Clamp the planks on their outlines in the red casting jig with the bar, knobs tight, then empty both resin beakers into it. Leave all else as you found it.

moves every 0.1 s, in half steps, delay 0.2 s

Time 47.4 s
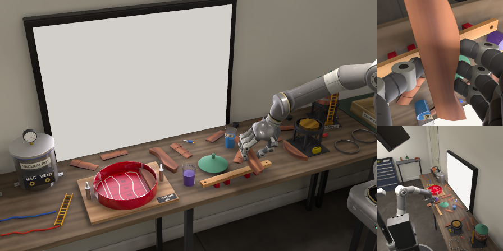C531 R569762638461592508409463482038t500468675i530530678m500530678r470530678e660645580

B532499473
B543498463
B552498457
B559497453
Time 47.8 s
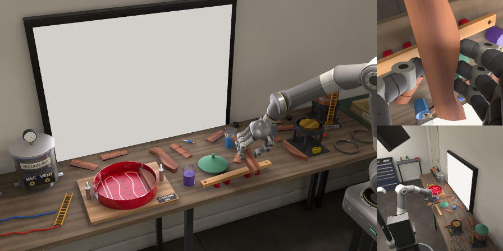C531 R562762643462592511408463489038t500468675i530530678m500530678r470530678e648645578

B561497450
R501500503 B560497452
B557498456
B551498460
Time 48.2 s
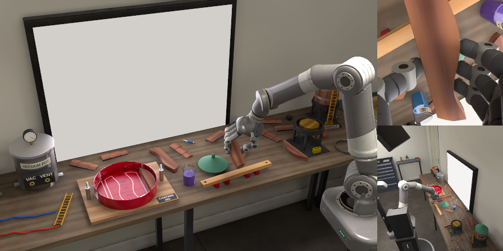C531 R550763652464592516407463501038t500468675i530530678m500530678r470530678e625645577

B541498466
B529499476
R503498499 B516499489
R500498496 B508500499
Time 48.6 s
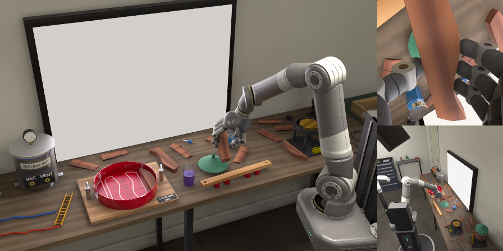C531 R540763663466592520408464513038t500468675i530530678m500530678r470530678e607645578

B511500509
B523500520
B537501532
R492502498 B549501542
